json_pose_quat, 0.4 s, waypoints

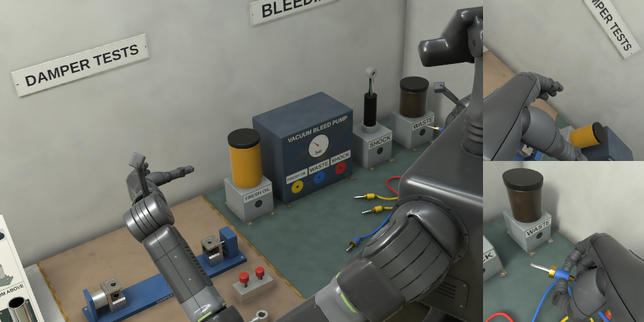R 295 -644 153, 47 3 -88, 8 -100 0, 2, tips 18 35 106, 18 59 107, 6 45 62, -10 43 56, -22 42 50. L 588 140 388, 14 -97 -17, -96 -18 21, 96, tips 15 12 123, 21 -106 124, 4 -106 125, -13 -107 122, -28 -104 102. Base. Camera -274 889 1124, 55 -63 -54, -79 -61 -8
{"right": {"position": [0.295, -0.644, 0.153], "rotation": [0.007, -0.970, -0.037, -0.241], "gripper": 0.002, "thumb": [0.018, 0.035, 0.106], "index": [0.018, 0.059, 0.107], "middle": [0.006, 0.045, 0.062], "ring": [-0.010, 0.043, 0.056], "little": [-0.022, 0.042, 0.050]}, "left": {"position": [0.588, 0.140, 0.388], "rotation": [0.470, 0.629, -0.437, 0.439], "gripper": 0.096, "thumb": [0.015, 0.012, 0.123], "index": [0.021, -0.106, 0.124], "middle": [0.004, -0.106, 0.125], "ring": [-0.013, -0.107, 0.122], "little": [-0.028, -0.104, 0.102]}, "base": [0.000, 0.000, 0.000]}

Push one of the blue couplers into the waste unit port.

{"right": {"position": [0.303, -0.731, 0.080], "rotation": [-0.034, -0.963, 0.134, -0.232], "gripper": 0.000, "thumb": [0.022, 0.062, 0.086], "index": [0.024, 0.032, 0.087], "ring": [-0.010, 0.044, 0.056], "little": [-0.021, 0.041, 0.051]}, "left": {"position": [0.588, 0.140, 0.387]}}
